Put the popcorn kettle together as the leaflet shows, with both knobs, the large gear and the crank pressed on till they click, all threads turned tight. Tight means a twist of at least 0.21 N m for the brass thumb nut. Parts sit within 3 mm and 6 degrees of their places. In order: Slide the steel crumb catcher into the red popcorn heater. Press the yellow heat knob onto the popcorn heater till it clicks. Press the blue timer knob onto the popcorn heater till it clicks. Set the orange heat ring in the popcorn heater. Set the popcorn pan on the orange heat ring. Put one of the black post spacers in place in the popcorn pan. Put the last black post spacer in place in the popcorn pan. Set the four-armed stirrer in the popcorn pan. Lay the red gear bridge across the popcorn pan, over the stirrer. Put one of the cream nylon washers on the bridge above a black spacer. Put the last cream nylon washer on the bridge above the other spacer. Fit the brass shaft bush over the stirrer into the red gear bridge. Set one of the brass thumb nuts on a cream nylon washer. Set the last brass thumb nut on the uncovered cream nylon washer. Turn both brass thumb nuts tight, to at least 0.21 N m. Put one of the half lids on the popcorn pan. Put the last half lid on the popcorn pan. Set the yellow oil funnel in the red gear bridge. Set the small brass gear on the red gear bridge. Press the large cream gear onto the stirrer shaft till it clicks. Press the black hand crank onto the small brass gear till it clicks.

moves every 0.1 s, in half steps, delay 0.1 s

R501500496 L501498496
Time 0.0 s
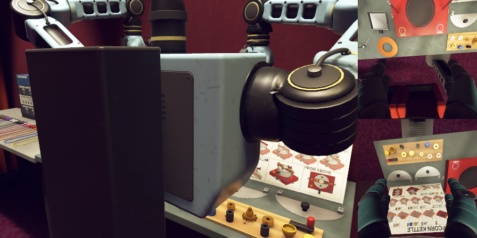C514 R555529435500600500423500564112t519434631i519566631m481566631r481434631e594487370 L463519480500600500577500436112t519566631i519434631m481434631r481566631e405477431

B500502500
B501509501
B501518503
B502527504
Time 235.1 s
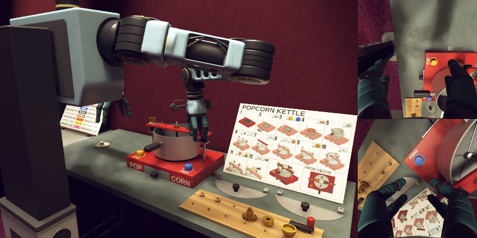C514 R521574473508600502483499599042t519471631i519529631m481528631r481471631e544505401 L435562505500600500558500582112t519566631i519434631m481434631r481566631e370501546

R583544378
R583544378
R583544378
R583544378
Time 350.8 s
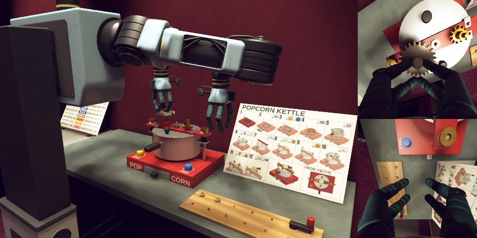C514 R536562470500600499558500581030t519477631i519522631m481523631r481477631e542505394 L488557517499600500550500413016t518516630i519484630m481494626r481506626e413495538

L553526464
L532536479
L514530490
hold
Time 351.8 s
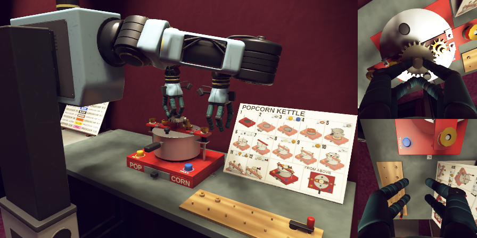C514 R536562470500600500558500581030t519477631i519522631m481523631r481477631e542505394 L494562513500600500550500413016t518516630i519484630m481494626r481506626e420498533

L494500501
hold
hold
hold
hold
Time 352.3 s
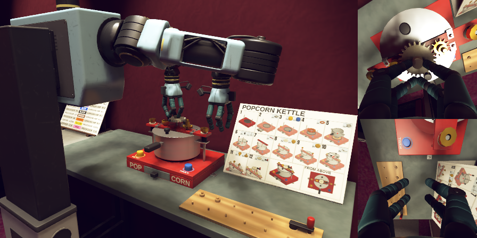C514 R536562470500600500558500581030t519477631i519522631m481523631r481477631e542505394 L494563514500600500550500413016t518516630i519484630m481494626r481506626e420498533

L498498500500498500500
L498498500500496500500
L496502499
L496506499
L496510499
L496512499
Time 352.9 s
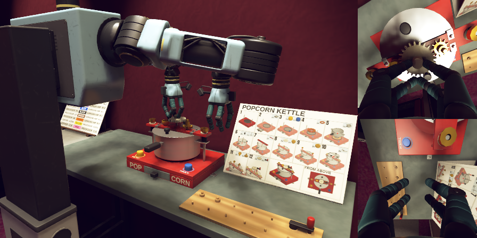C514 R536562470500600500558500581030t519477631i519522631m481523631r481477631e542505394 L494563514500600500551500414016t518516630i519484630m481494626r481506626e420499533

L496514499
L496514499
L498514500
L498512500
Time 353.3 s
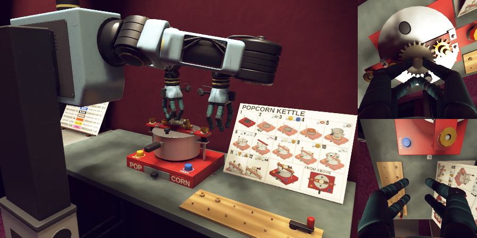C514 R536562470500600500558500581030t519477631i519522631m481523631r481477631e542505394 L494565514500600500551500414016t518516630i519484630m481494626r481506626e420500533

hold
hold
L496500499
hold
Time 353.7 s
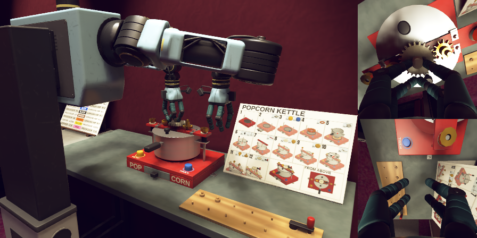C514 R536562470500600500558500581030t519477631i519522631m481523631r481477631e542505394 L494567514500600500551500414016t518516630i519484630m481494626r481506626e420500533

hold
L496506499
L496512499t500479491i500531483m500519489r500481489
L498516500t500473485i500539473m500527480r500473480
L498516500t500472485i500540473m500528480r500472480
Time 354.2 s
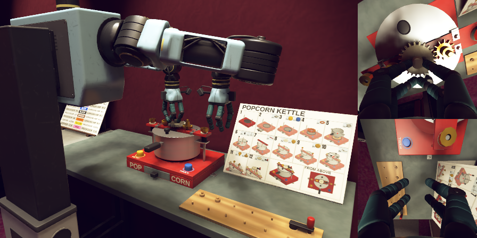C514 R536562470500600500558500581030t519477631i519522631m481523631r481477631e542505394 L494568514500600500551500414015t518515630i519484630m481495626r481505626e420501533

L498516500i500541472m500528479r500472479
L496520499
L496522499
L496526501498500502500
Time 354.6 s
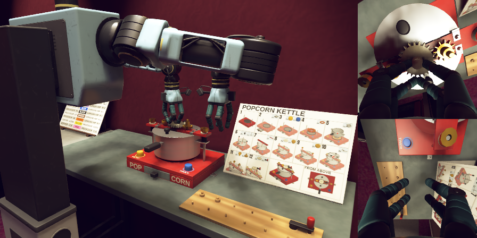C514 R536562470500600500558500581030t519477631i519522631m481523631r481477631e542505394 L494569514501600501552500414014t518515629i519484630m481495626r481505626e420501533

hold
hold
hold
hold
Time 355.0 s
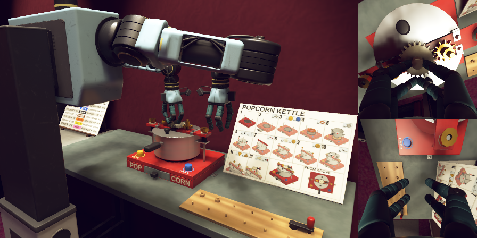C514 R536562470500600500558500581030t519477631i519522631m481523631r481477631e542505394 L494569514502600501552500414014t518515629i519485630m481495626r481505626e420502533

L498518502t500474487i500538476m500525482r500475482
L498512502t500476489i500535479m500523485r500477485
L498506502t500477489i500534480m500521486r500479486
L496502501t500478490i500533482m500520488r500480488
L496498501t500479490i500532482m500519488r500481488
L496498499t500479491i500531483m500519489r500481489
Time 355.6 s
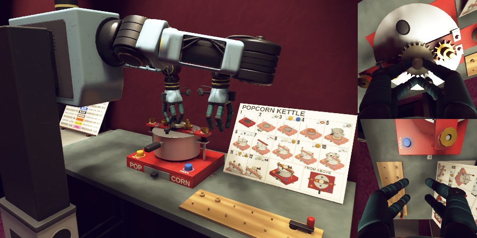C514 R536562470500600500558500581030t519477631i519522631m481523631r481477631e542505394 L494569514501600500552500414015t518515629i519484630m481495626r481505626e420501533

L496498499t500480491i500531484m500518489r500482489
Li500530484
hold
hold
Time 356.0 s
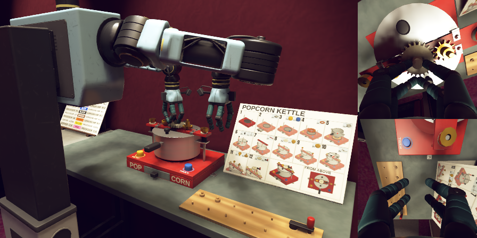C514 R536562470500600500558500581030t519477631i519522631m481523631r481477631e542505394 L494569514500600500551500414018t518517630i519483630m481494627r481506627e420501533

Lt500490496i500516493m500509495r500491495
Lt500501500i500501500m500501500r500499500
Lt500502500i500498500m500498500r500502500
Lt500504500i500496500m500496500r500504500
Lt500507500i500492500m500489501r500511501
Lt500509501i500491501m500486503r500513503
Lt500504501i500495501m500487503r500513503
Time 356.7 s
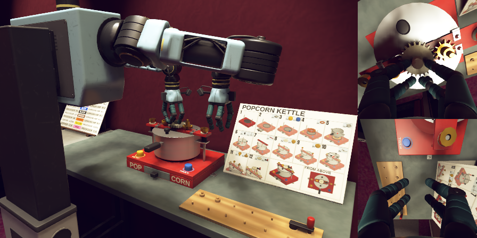C514 R536562470500600500558500581030t519477631i519522631m481523631r481477631e542505394 L494569514500600500552500414033t518525630i519476631m481483629r481517629e420501533

Lm500491503r500509503
R498500498 L496496501m500494502r500506502
R507506483 L491480503
R520516465 L483462503
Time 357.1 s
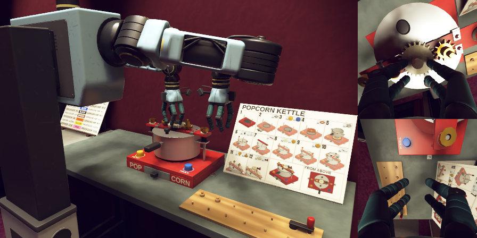C514 R537562469500600500558500581030t519477631i519522631m481523631r481477631e542505394 L493568514500600500552500414033t518525631i519475631m481476631r481524631e420501533

R537528437498500498500 L468454507
R553540415 L449456512m500499500r500501500
R563548399497500495500 L419472521
R569552390 L394484529
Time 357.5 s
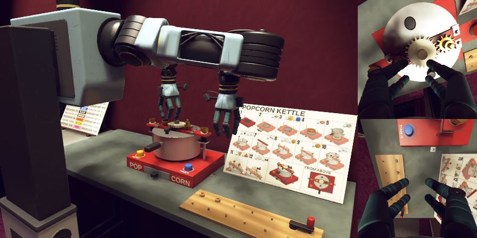C514 R545569457501600499558500581030t519477631i519522631m481523631r481477631e540500384 L486561516501600500551500414033t518525631i519475631m481475631r481525631e414498537

R572554386497500495500 L377496534
R574554383497500495500 L373502534500500502500
R575554381497502495500 L388504530
R577554381497502495500 L409504523
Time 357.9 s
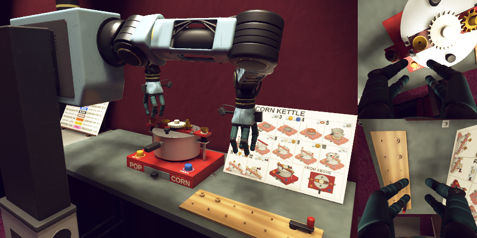C514 R557577440503600497558501581030t519477631i519522631m481523631r481477631e535493374 L468561521501600500551500414033t518525631i519475631m481475631r481525631e397497544

R577554381497500493500 L441502514e452494510
R577554381497500493500e484482477 Le477492504
R577554381497500493500
R576554383
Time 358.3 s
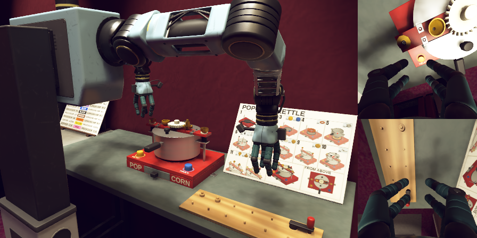C514 R569586422505600496558500581030t519477631i519522631m481523631r481477631e532489370 L463562522500600500551500414033t518525631i519475631m481475631r481525631e390496546

R572552386497500495500
R566548393497500495500
R556540410497500495500
R544530430497500495500
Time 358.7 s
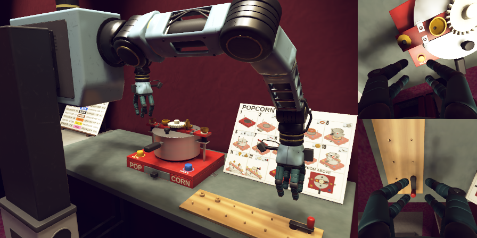C514 R579593407506600495559500581030t519477631i519522631m481523631r481477631e532490370 L463562522500600500551500414033t518525631i519475631m481475631r481525631e390496546

R526520456
R514510476
hold
hold
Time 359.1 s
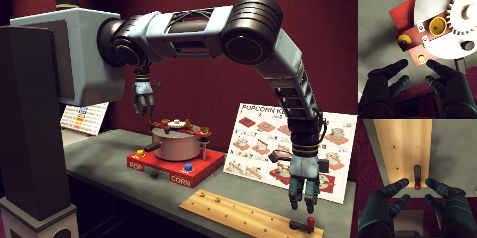C514 R583596402507600494558501581030t519477631i519522631m481523631r481477631e532491370 L463562522500600500551500414033t518525631i519475631m481475631r481525631e390496546

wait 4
R496496501
hold
R496496501
hold
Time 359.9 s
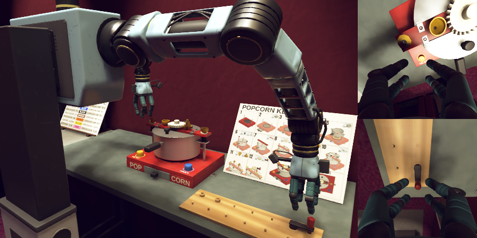C514 R583596402508600494558501581030t519477631i519522631m481523631r481477631e532490370 L463562522500600500551500414033t518525631i519475631m481475631r481525631e390496546

hold
R498516502
R498534502500498498500
R498554502
R496564499
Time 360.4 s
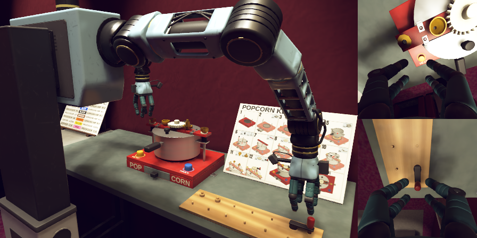C514 R583600402508599494558500581030t519477631i519522631m481523631r481477631e533493372 L463562522500600500551500414033t518525631i519475631m481475631r481525631e390496546

R496560499
R496548499
R496530499
hold
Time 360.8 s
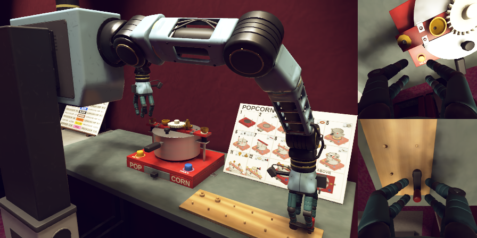C514 R583608402508599494558500582030t519477631i519522631m481523631r481477631e535498375 L463562522500600500551500414033t518525631i519475631m481475631r481525631e390496546

R498504500
hold
hold
hold
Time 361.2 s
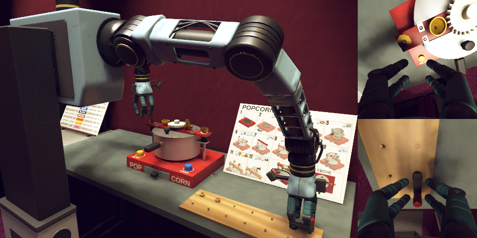C514 R583609402508599494558500582030t519477631i519522631m481523631r481477631e535498375 L463562522500600500551500414033t518525631i519475631m481475631r481525631e390496546

R498498500500498500500t500511500i500490500m500489500r500511500
hold
Rt500501500i500498500m500497499r500503499
Rt500505498i500490496m500489496r500510496
Rt500510495i500482492m500481491r500519491
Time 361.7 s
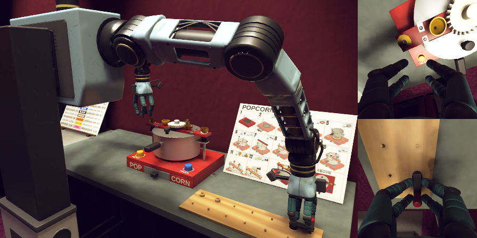C514 R583609402508599494557500582016t519484631i519516631m481516631r481484631e535498375 L463562522500600500551500414033t518525631i519475631m481475631r481525631e390496546

Rt500516493i500476488m500474487r500525488
Rt500511495i500482491m500476488
Rt500504498i500492496m500480490r500520491
Rt500498501i500502501m500489496r500511496
R496496499t500492503i500510504m500497499r500503499
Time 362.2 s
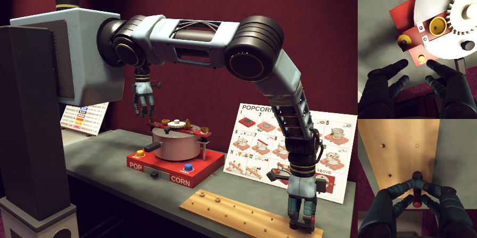C514 R583609402508599494557500582000t519490628i519504626m481514630r481485630e535498375 L463562522500600500551500414033t518525631i519475631m481475631r481525631e390496546

R496478499
R495456503t500498501i500504501m500492497r500508497
R490434511t500508497i500490496m500482493r500517493
R482422521t500514494i500481490m500475488r500525488
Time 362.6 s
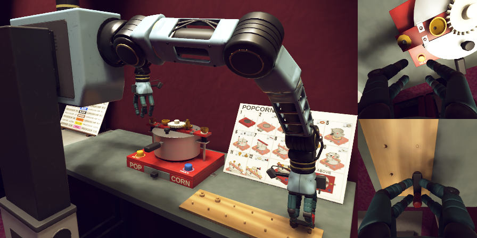C514 R582603403509599494557500582000t519490628i519506627m481514631r481485630e534495373 L463562522500600500551500414033t518525631i519475631m481475631r481525631e390496546

R469424541
R453432563t500504498i500493496m500480490r500520490
R441440587t500497501i500503501m500489496r500511496
R430444602t500492503i500510504m500497499r500503499
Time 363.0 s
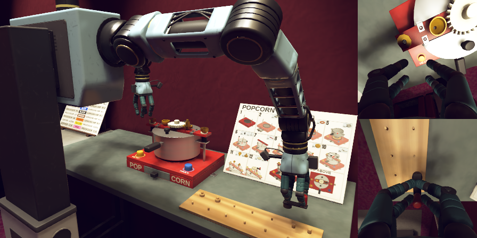C514 R577594411509599494557500582000t519491627i519504626m481514630r481486630e532490370 L463562522500600500551500414033t518525631i519475631m481475631r481525631e390496546

R425444611500502500500
R420444612t500498501i500503501m500492497r500508497
R420446614t500508497i500490496m500483493r500517493
R420446614t500514494i500481490m500475487r500525488
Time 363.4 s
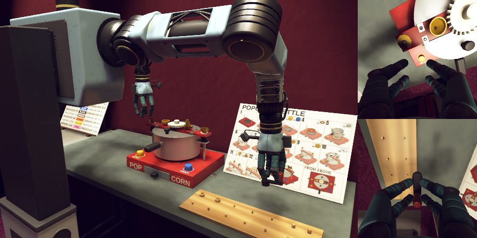C514 R565585428509599494558500582005t519487629i519509628m481514631r481485630e533491371 L463562522500600500551500414033t518525631i519475631m481475631r481525631e390496546

R420446614t500511495
R420446614t500504498i500493496m500480490r500520491
R420446614t500497501i500503501m500489496r500511496
R420446614t500492503i500510504m500497499r500503499e531552570
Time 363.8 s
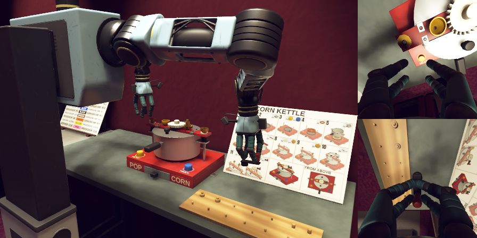C514 R553577445509599494558500582000t519491628i519504626m481514630r481486630e537497377 L463562522500600500551500414033t518525631i519475631m481475631r481525631e390496546

R420446614i500510504e531550580
R420446614t500498501i500504502m500492497r500508497e531546596
R420446614t500508497i500490496m500483493r500517493
R420446614t500514494i500481490m500475488r500525488
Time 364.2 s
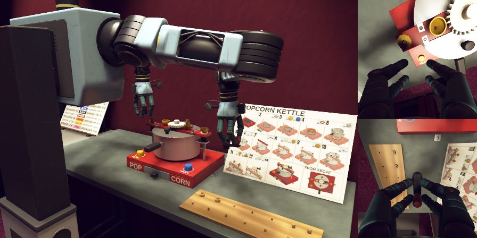C514 R542569463509599494558500581006t519487629i519509628m481514631r481485631e541504391 L463562522500600500551500414033t518525631i519475631m481475631r481525631e390496546

R420446614
R420446614t500506497i500489494m500476488
R420446614t500501500i500498499m500484493r500515493
R420446614t500494502i500508503m500494498r500506498
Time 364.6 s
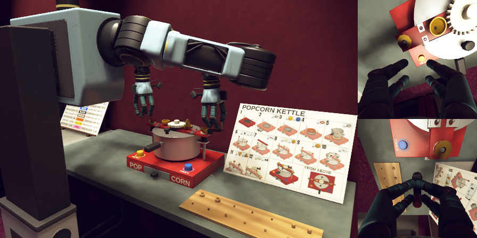C514 R528560483508599494558500581000t519491628i519504626m481514631r481486631e543510410 L463562522500600500551500414033t518525631i519475631m481475631r481525631e390495546

R422448613t500492503i500510504m500497499r500503499
R425452607e478486630
R434464592t500502499i500497499m500487495r500513495e478476610
R445480574t500511495i500484492m500478489r500522490e479468590
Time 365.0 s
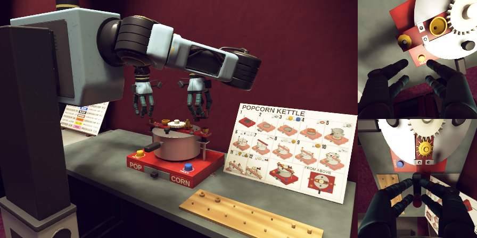C514 R518554498508599493558501581010t519485630i519511629m481515631r481485631e540510430 L463562523500600500551500414033t518525631i519475631m481475631r481525631e390495546

R461502552t500514494i500481490m500475487r500525488e484476560
R474518532t500509496i500486493r500524488e488486538
R485520516t500504498i500494497m500480490r500520490
R493514507502502500500t500497502i500503502m500489496r500511496
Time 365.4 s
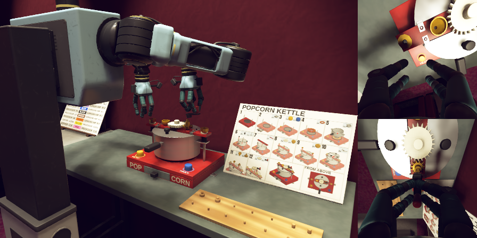C514 R513555505509599493558500581000t519492627i519503626m481514630r481486631e538507438 L462562523500600500551500414033t518525631i519475631m481475631r481525631e390495546

Rt500492503i500511504m500497499r500503499
hold
R498498498500500500500t500498500i500504501m500492497r500508497
R498498498t500508497i500490495m500483492r500517492
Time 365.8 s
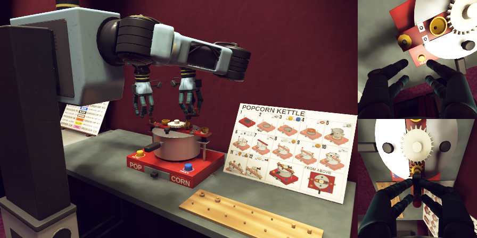C514 R513556505508599494559500581010t519486629i519511629m481515631r481485631e538507438 L462562522500600500551500414033t518525631i519475631m481475631r481525631e390495546

Rt500514494i500480490m500475487r500525487
Rt500511495i500483491m500476488r500524488
Rt500506497i500490494
Rt500501500i500497499m500483493r500517493
Rt500495502i500506503m500492497r500508497
Rt500492503i500511504m500497499r500503499
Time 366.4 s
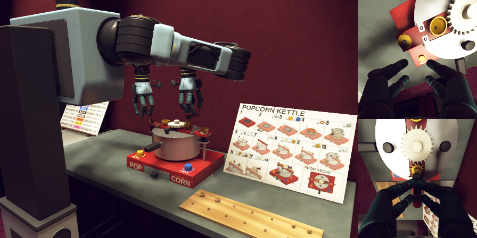C514 R513556505508599494559500581000t519491627i519503626m481514630r481486630e538507438 L462562522500600500551500414033t518525631i519475631m481475631r481525631e390495546

R498502500500500502500t500494502i500509503m500496499r500504499
R498506500t500503498i500496498m500486494r500514494
R498510500t500512495i500483492m500477489r500523489
R498514498t500513495i500482491m500476488r500524488
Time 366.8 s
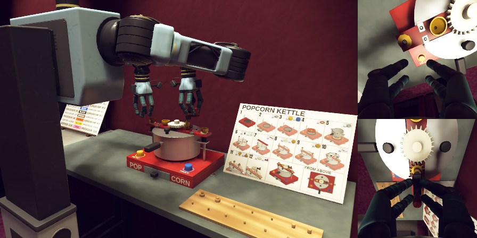C514 R513557505508599493559501581005t519488628i519509628m481514630r481485630e538508438 L462562522500600500551500414033t518525631i519475631m481475631r481525631e390495546

R498514498t500508497i500488494
Rt500502499i500496498m500482492r500518492
Rt500496502i500505502m500491497r500509497
Rt500492503i500510504m500497499r500503499
